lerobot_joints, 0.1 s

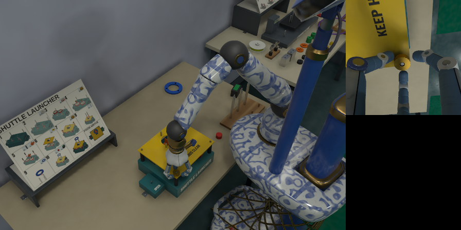R joints -55 38 20 108 -20 38 -66, 206 422 903, 0 -1 -100, -89 45 0, 37, tips 0 -27 147, 23 13 147, -23 14 146. Torso joints 586. Base. Camera -418 936 2022, 56 -44 -70, -62 -78 0
{"j1.pos": -54.8, "j2.pos": 38.4, "j3.pos": 20.5, "j4.pos": 107.6, "j5.pos": -20.4, "j6.pos": 38.2, "j7.pos": -65.8, "grip.pos": 26, "thumb_x.pos": 0.0, "thumb_y.pos": -26.6, "thumb_z.pos": 146.8, "index_x.pos": 23.1, "index_y.pos": 12.9, "index_z.pos": 146.6, "middle_x.pos": -23.0, "middle_y.pos": 13.5, "middle_z.pos": 146.3, "t1.pos": 586.3, "forward.pos": 0.0, "left.pos": 0.0, "turn_left.pos": 0.0}

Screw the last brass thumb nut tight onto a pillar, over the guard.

{"j1.pos": -49.1, "j2.pos": 40.0, "j3.pos": 27.7, "j4.pos": 107.6, "j5.pos": -27.4, "j6.pos": 39.6, "j7.pos": -87.9, "grip.pos": 26, "thumb_x.pos": 0.0, "thumb_y.pos": -26.1, "thumb_z.pos": 146.8, "index_x.pos": 23.6, "index_y.pos": 13.5, "index_z.pos": 146.5, "middle_x.pos": -23.1, "middle_y.pos": 13.6, "middle_z.pos": 146.3, "t1.pos": 586.3, "forward.pos": 0.0, "left.pos": 0.0, "turn_left.pos": 0.0}
